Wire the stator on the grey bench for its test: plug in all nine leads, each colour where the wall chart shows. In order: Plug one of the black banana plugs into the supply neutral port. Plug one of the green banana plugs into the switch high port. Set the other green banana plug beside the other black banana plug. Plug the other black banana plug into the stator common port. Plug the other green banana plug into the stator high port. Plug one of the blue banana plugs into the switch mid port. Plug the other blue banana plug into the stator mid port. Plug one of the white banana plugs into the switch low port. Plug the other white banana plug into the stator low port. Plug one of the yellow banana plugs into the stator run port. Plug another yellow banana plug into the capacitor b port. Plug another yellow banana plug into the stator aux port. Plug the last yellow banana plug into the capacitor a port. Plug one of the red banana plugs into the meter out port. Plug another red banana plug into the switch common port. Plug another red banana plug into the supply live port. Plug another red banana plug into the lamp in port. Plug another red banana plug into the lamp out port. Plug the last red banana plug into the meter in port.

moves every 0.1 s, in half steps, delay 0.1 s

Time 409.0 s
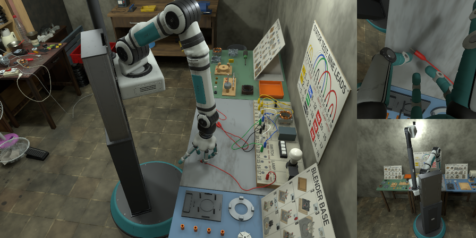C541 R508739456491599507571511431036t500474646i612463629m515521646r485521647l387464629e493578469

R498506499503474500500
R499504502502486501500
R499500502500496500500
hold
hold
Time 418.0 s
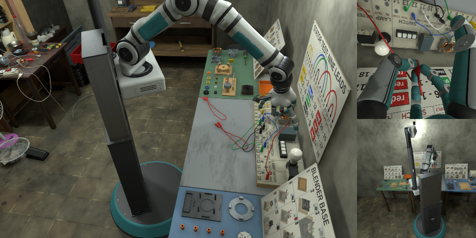C541 R592688465524595518577470557008t500489643i590471645m509509644r492509643l410471645e498570489

R466624479
R456616471500500497500
R453606469
R461594475
R477582484
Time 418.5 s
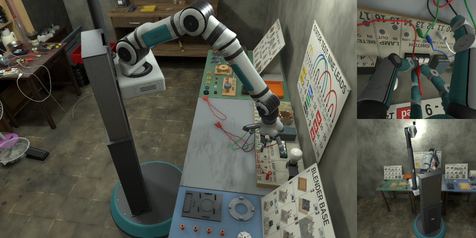C541 R583720458525595519576469557008t500489643i590471645m509509644r492509643l410471645e505585480

R488566493
R494548498
R497522500
R496504502
hold
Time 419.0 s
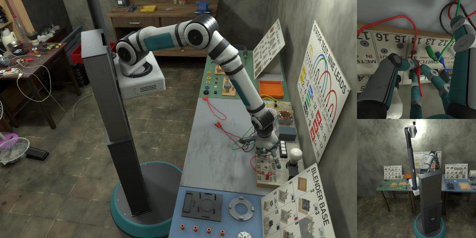C541 R581734456525595518576469557008t500489643i590471645m509509644r492509643l410471645e508596476

hold
hold
hold
hold
hold
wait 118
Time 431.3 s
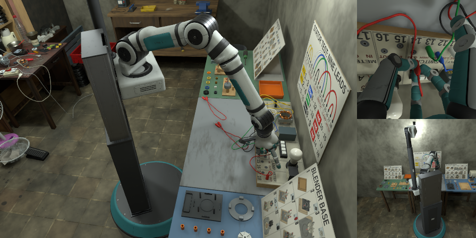C541 R581734456525595518576469557008t500489643i590471645m509509644r492509643l410471645e508595476

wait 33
R500506503494500505500
R502512504489500511500t500521484m486484486r514484486l501500500
R502512504491500508500t500522483m485483485r514483485
R499510502
R497508500
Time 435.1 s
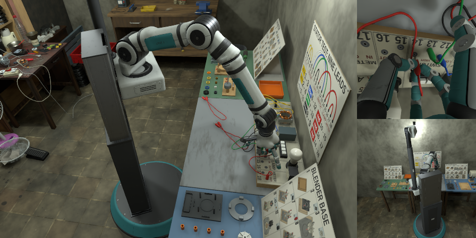C541 R582736456520597513578476558007t500490643i590471645m509509643r492509643l411471645e510597478

R497506500t500522483
R499508502
R499510502
hold
hold
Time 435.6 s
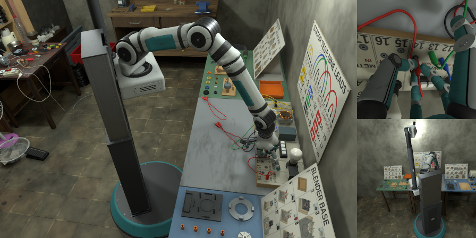C541 R582738456520597513578476558007t500490642i590471645m509509644r492509643l411471645e511599478

hold
R499506502
R497510500
R497514500
R494514501
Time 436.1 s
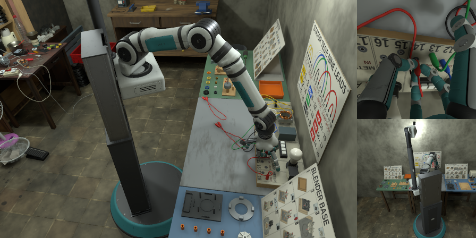C541 R582740456520597513578476558007t500490642i590471645m509509644r492509643l411471645e511600478

R492518501
R491520498
R496522499
R498516499
R497518498
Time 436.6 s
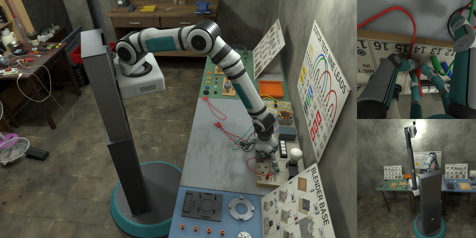C541 R581742456521597513578476558007t500491642i590471645m509509644r492509643l411471645e511602478

R494522495
R494522498
R496520502
Rt500518486
hold
hold
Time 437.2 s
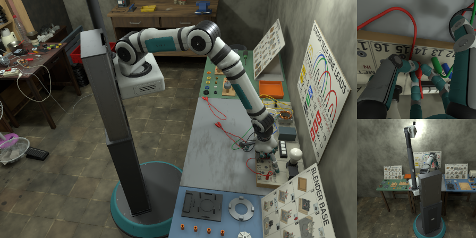C541 R581742456521597512578476558006t500493640i590471645m510509644r491509644l410471645e511602477

R497508500t500515489i502500499m485484486r513485487l499499499
R497500500t500504497i510497495m492493494r507494494l490496494
R498500499t500490504i518494489m500505500r499505501l483494489
R498500499t500485506i517494489m503509502r496509503l482494488
R497496500t500484507i512496491m503510503r496510504l486495490
R497492500t500487505i509497493m503508503r495509503l491497493
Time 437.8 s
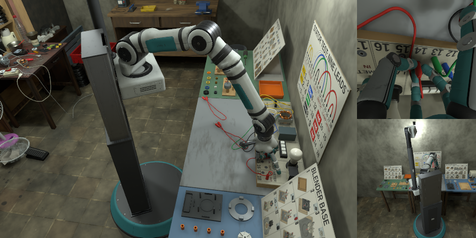C541 R581742456520597513578476558015t500486643i604466636m511513645r490512644l396466636e511602477

R497486500t500489504m501503501r496508502
R497478500500500503500t500491503m500499500r497506502
R499466502503498510500
R500456503507498521500t500501500m500499500r499503501
R500450503512500530500t500505498r499501500
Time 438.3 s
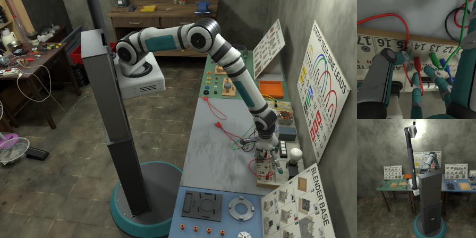C541 R581737456517598514578478558035t500472648i613463629m513519647r485521648l388463630e511599478

R498446506514500534500t500506498
R494442511512496537500r500499500
R493440512506494535500r501498499
R489440514503494522500r502497499
R486442517501498508500t500502500m499498500r502497499
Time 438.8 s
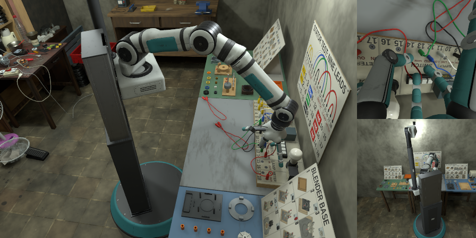C541 R580723458487596523581497559032t500477647i613463629m513518647r485521648l388463629e513603480

R478464528499502502500t500505500m497496500r504495499
R470492542496504499500r503495500
R462506559494506498500t500505500m497495500r503496500
R456508570492508497500r503496500
R446510582491508495500t500507497i499501501m496494497r504495497l501500501
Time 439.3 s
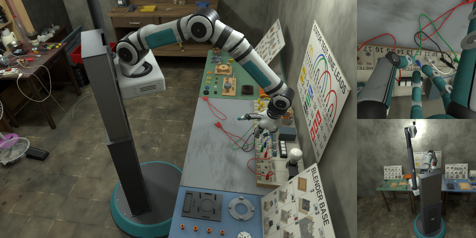C541 R573716467484597521582501557021t500482647i613463629m511515647r489516647l388463629e510591485

R439512592491510495500t500501500i500500499m499499500r501499500l499500500
R437512598491512495500i500500499r501499500
R435512599488510496500m501502501
R435512599488508496500i501500500
R435512599486508495500i501500500
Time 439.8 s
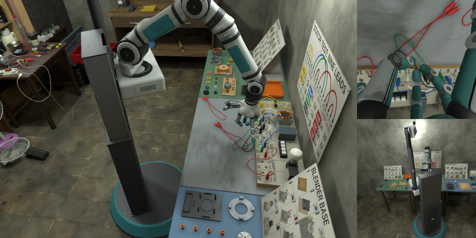C541 R558720492490599512587502549015t500485646i612464629m509512647r491513646l388464630e506575499

R434514598489512494500
R435516596495514494500
R440524590495512494500
R447536581494510495500
R458548564495510496500i502499498
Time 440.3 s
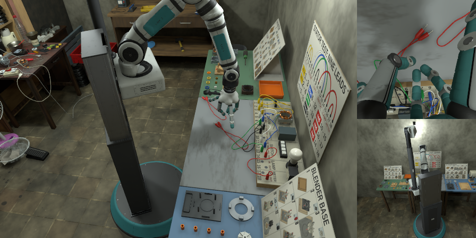C541 R541725518497600504592501539015t500485647i612464630m509512647r491513646l388464630e503569516

R468554544498510496500
R479550527498506496500
R486540517498500499500i500500499
R493522509
hold
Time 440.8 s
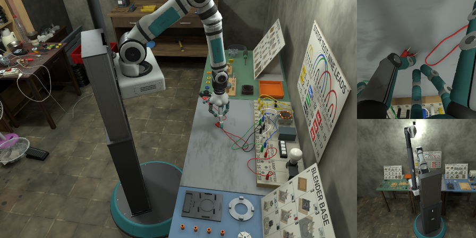C541 R534738530500600500594500533015t500485647i613463629m509513647r491512646l388464630e509577527

hold
Ri500500501
hold
R498500499i500500501
R500510497
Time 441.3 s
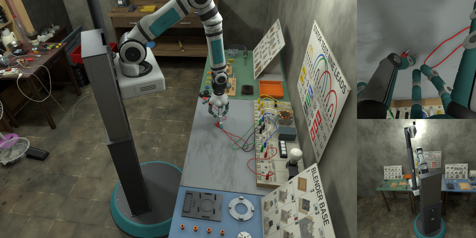C541 R534739531500600500594500533015t500485647i613463629m509513647r491512646l388464630e509578527

R501528498
R501536498i501500499
R501534498498498499500
R500526497
R497518498
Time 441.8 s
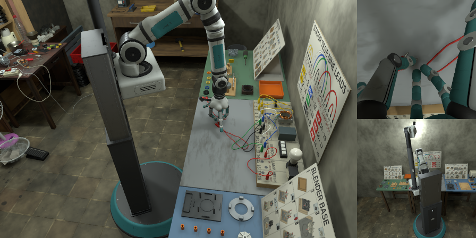C541 R534746530500600500594500534015t500485647i612464630m509513647r491512646l388464630e513584528

R498512499i502499498
R498508499
Rt500503500i501499499m498497500r502497500
R494500498t500505500m497496500r503496500
hold
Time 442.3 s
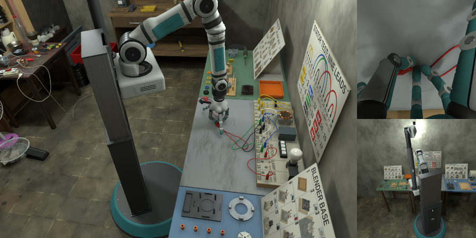C541 R534750530500600499594500534014t500485647i613463629m509512647r491512647l388464630e514587528

R495500496t500505500m497496500r503496500
Rt500502500m497496500r501499500
Rt500499500m496496500
Rm495494502
Rt500504498m497497499r503497498
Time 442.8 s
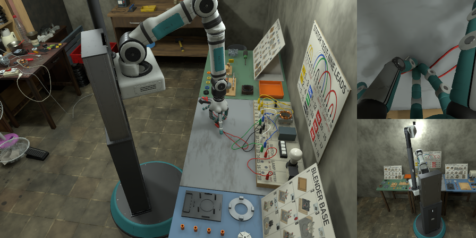C541 R534749530501600499594500534005t500490647i613463629m507508648r493509647l388464630e514587528

Rt500508496i497501502m497497495r505494496l502500502
Ri495502505l504501504
Rt500505498i494502505l506502505
R498500499t500502499i494502505m497500498r503497498l506502505
Rt500501500i494502505m497500499
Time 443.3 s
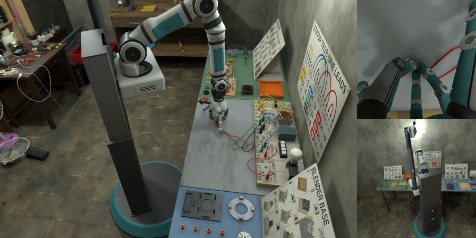C541 R533750530500600499594500534000t500494644i609464633m506504645r494507646l392465634e514587528

Rt500497502i506498495m497500502r502499501l492497493
R505500496t500497502m495498503r504497502
R515500494500502500500r504496502
R526502492500506500500t500502499m495500499r503498500
R537504491500510500500t500507496i499501501m494501495r503498495l501500500
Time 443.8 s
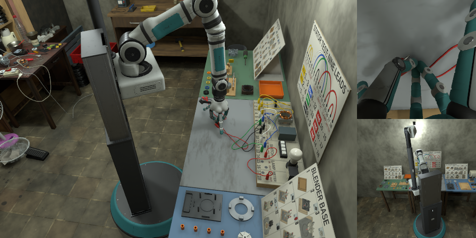C541 R535749530500600499594500534000t500489648i611464630m507500649r495505649l389464631e514587527

R543504493501512498500t500508496i496502504l504502504
R541502496501514498500t500508496i494502505m493500496r504498496l506502505
R538500499500514500500i494502505l506502505
R539500502500514500500l506502505
R535500504500510500500t500506497i494502505m493496497r505496497l506502505
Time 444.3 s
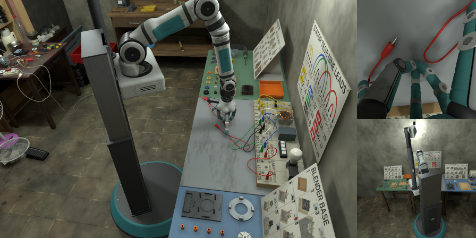C541 R545750529500600500597500523000t500493646i607466635m507503647r494505646l393465634e516589526

R531500506500508500500i494502504l506502504
R522500504t500504498i496501503m494498497r504498497l503501502
Rt500498499i504499497m498503498r501502498l496499497
Rt500492500i510497492m502508499r498507499l490497492
Rt500491501i511496491m503509500r497507500l491497492
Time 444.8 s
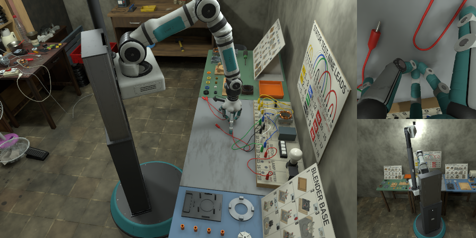C541 R552750530499600500599501517000t500493646i602467639m507504647r494506647l399467639e517591526

Rt500491502
Rt500493502i506498494l497499497
Ri504499496m501502500
Rt500498500
Rt500499500
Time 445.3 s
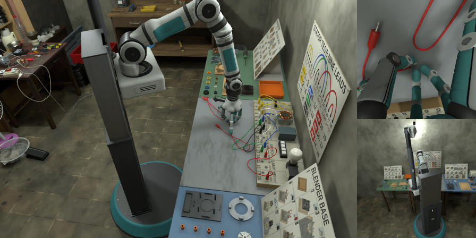C541 R552750530500600500599500517016t500483647i610464631m509512647r491512647l394465635e517591526

hold
Rt500501500
hold
hold
Rt500501500
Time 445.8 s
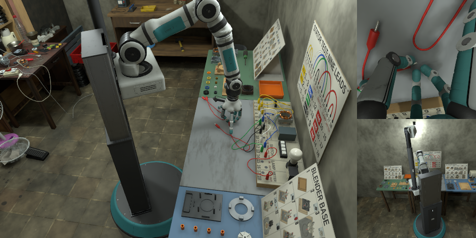C541 R552750530500600500599500517017t500483647i610464631m509513646r491513647l394465635e517591526

hold
R500500497
hold
hold
hold
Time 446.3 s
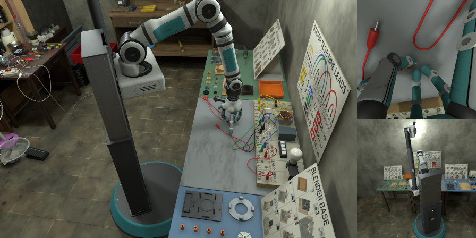C541 R552750530500600500599500517016t500484647i610464631m509513646r491512646l394465635e517591526

Rr500501500
Rm500501500r499501500
R497494498t500496500m503504500r497504500
R497484498t500491500m505508500r495506500
R498470499t500490500m506508500r495508500
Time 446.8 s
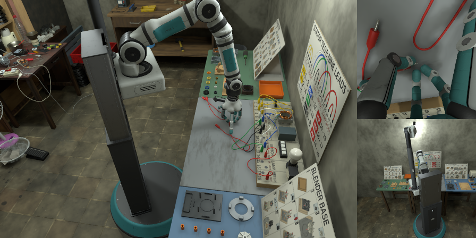C541 R552749530500600500599500517018t500483647i610464631m510514646r490513646l394465635e517591526

R501460498
R497460498503510500500t500497500
R495466496504524501500
R486472492505538504500
R471478485506548505500
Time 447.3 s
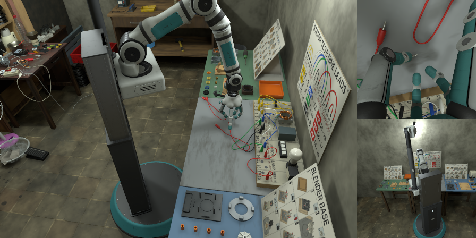C541 R552741529500600501600500508036t500474647i610464631m515521646r485521646l394465635e513583525

R462486481504556505500
R456494476502560507500
R454498474504560508500
R451500475502560507500
R454502477501558508500
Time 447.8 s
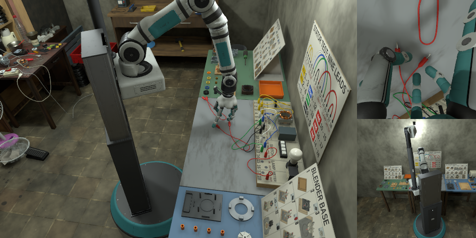C541 R541738524496600506590506457037t500474647i610464631m516521646r485521646l394465635e510579519

R459502478501554508500
R468506483502544507500
R479514488501532506500
R488512493500520503500
R494506498
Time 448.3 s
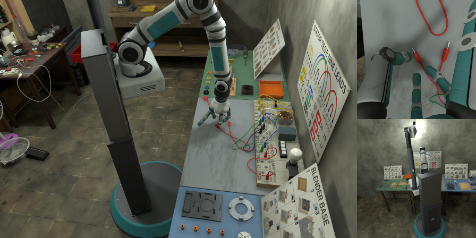C541 R532740520493599510561512422037t500474647i610464631m516521646r485521646l394465635e510579514

hold
hold
R500500500500500500500
R502512501499508502500
R503528502500516503500
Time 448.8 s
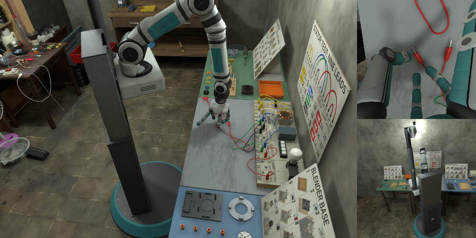C541 R531741519493599510558512420037t500474647i610464631m516521646r485521646l394465635e511579514

R502532501502512501500
R498530499
R500524497
R501516496t500502500i502499498m499499500r500499500l493498494
R501508496t500505500m497497500r502496500
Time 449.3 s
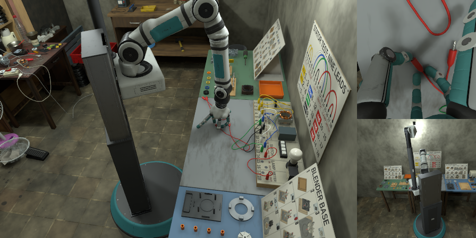C541 R532749520493599511552513415037t500474647i610464631m516521646r485521646l394465635e515587514

R500506497m498497501
R497504500t500505500m498498501
R495504504500500500500t500501500m499500501r501500501
R495504504t500503498i501500499m499500499r501500499l501500501
R493504502i499500501l503501503
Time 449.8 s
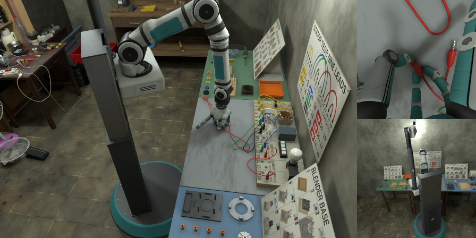C541 R532749519493599511552513415027t500479647i611464631m513518646r487517646l387463629e515587514

R495504504t500503498i497501502m499499499r501498499l505502504
R495502504t500503500i497501502r501498500l505502504
Ri498501502
R496500502502500501500i495502504l505502504
R497500500512500507500l505502504
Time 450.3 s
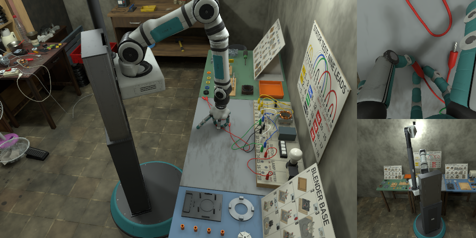C541 R532750520493599511552513415025t500481645i607465634m512518645r488517645l393465634e515587514

R498500496522500514500i498501502l505501504
R499498494528500516500i498500501
R499498494528500516500t500501499l502500501
R501498496528500516500i500500499
R501498496526500515500i499500501
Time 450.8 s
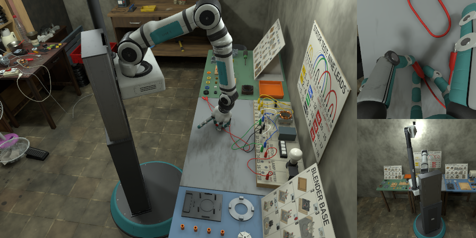C541 R532749520482594528549533419023t500482646i603467638m512517645r488516645l398467638e517591506

R500498497517500511500m500500501
hold
Ri500501500
Ri502500498
R497500500503500502500i503499498
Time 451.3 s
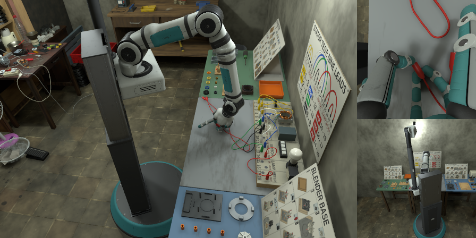C541 R532749520475588540546547424022t500482645i602467638m512516645r488516645l399467638e517596501

R500500497514500508500t500499500i505498496l497499498
R502500494526500515500t500497501i507498495m501501501r499501501l492498494
R502498491531500519500t500496501i505498495m501502501r499502501l490497492
R502500491531500519500t500497501i507498493l491497492
R502500494531500519500t500498501m501504502r499503502l494498495
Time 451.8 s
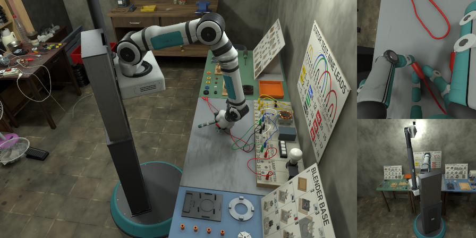C541 R532748519467578553540562433023t500480646i607465634m512515645r488515645l393465634e519603495

R501500496529500518500i507498494r499504502
R500502497520500510500m501505502r499504502
R497504500509500505500i504499496r499505501
Rm502506502r499506502
Ri502499498m502507503
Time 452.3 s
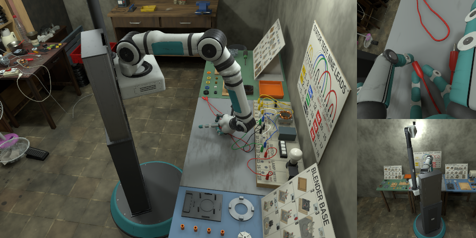C541 R533747518459562567532579447025t500478647i612464630m512515646r487515646l387463629e519615489

Ri502499498r499507502
Rm502508503r499507502
Rr499508502
Rm502508502
Rt500503500m499501501r502501501
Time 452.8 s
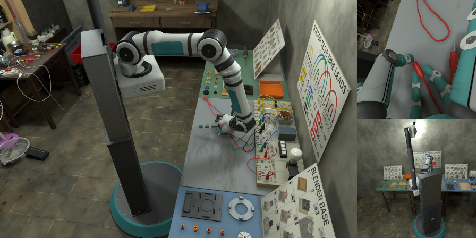C541 R533747518459562567532579447025t500478647i613464629m512515646r487515646l387463629e519615489

Rt500505500m497498501r503498501
Rt500505500
Rm498500500
Rt500505497i499500501m496497497r504498497l502501501
Rt500511494i496501504m493493494r507493494l505502504
